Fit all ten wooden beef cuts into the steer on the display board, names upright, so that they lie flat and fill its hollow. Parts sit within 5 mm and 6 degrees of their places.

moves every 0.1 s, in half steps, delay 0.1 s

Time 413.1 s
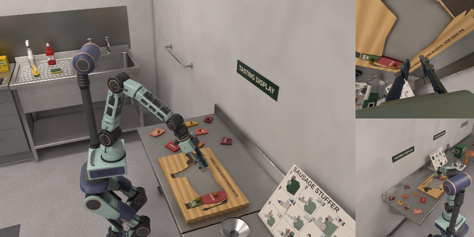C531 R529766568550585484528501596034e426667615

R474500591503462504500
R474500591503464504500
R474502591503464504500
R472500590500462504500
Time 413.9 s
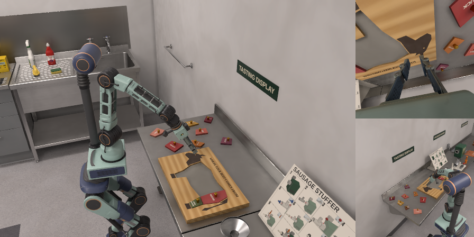C531 R518766608546588512473501596034e411663622

R474500591500462504500
R474500591500464504500
R474500591500464504500
R474500591500464504500
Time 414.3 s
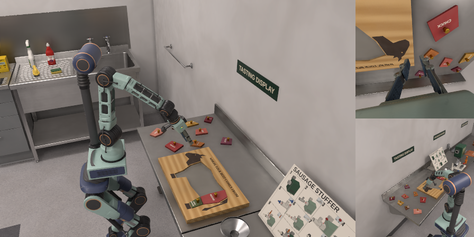C531 R511766630538589525444501583034e407663625

R475500594499462502500
R476498592499462502500
R477498590498464503500
R477500590498464503500
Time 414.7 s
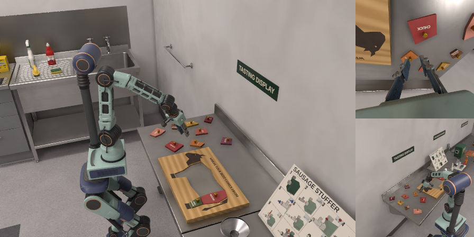C531 R506766648529590532426501567034e407663626

R476502592499462502500
R473500593499462502500
R476500592499464502500
R476504592499464502500
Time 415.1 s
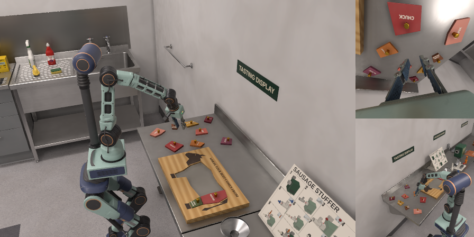C531 R500766671516591537408500540034e411663627

R476512592497464501500
R475524594497464501500
R477530590497464501500
R479530582499466502500
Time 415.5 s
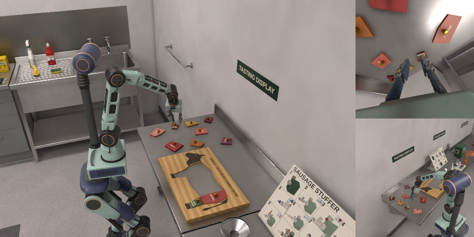C531 R495770691505593538401500513034e421665629

R481528570500472500500
R488522550500482500500e538512505
R492514530500488500500
R497510514
